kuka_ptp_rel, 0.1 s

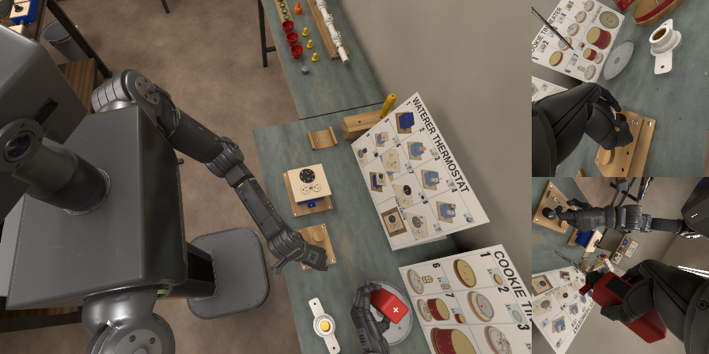R joints 52 73 -80 97 -7 46 -14, 494 -230 291, 79 56 -26, -58 82 0, 35, tips 20 11 104, 17 61 106, 2 58 106, -10 56 102, -24 83 88. L joints 23 5 -72 83 -5 -60 39, 400 -110 49, 7 10 -99, -81 59 0, 11, tips 14 -23 91, 15 -56 92, 5 -36 62, -8 -34 55, -18 -32 50. Torso joints 939. Base. Camera 286 -184 953, 3 40 -92, 98 -20 -6

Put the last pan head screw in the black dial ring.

R: PTP_REL {A1 -0.02, A2 0.01, A3 0.01, A4 -0.07, A5 0.04, A6 0.08, A7 -0.04}
R: GRIP(20.5)
L: PTP_REL {A1 0.01, A2 -0.15, A3 0.00, A4 -0.38, A5 -0.06, A6 0.22, A7 0.02}
L: GRIP(10.7)
